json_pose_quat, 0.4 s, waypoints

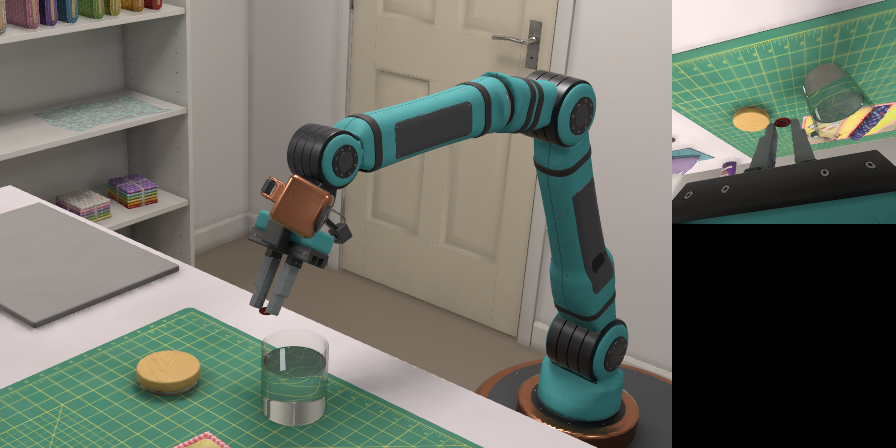R 754 565 123, 36 38 -85, -72 69 0, 20. Camera 782 1844 783, -9 -92 -39, -100 8 4
{"arm": {"position": [0.754, 0.565, 0.123], "rotation": [0.253, -0.378, 0.884, 0.109], "gripper": 0.020}}

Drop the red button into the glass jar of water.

{"arm": {"position": [0.720, 0.652, 0.141], "rotation": [0.264, -0.368, 0.885, 0.110], "gripper": 0.015}}
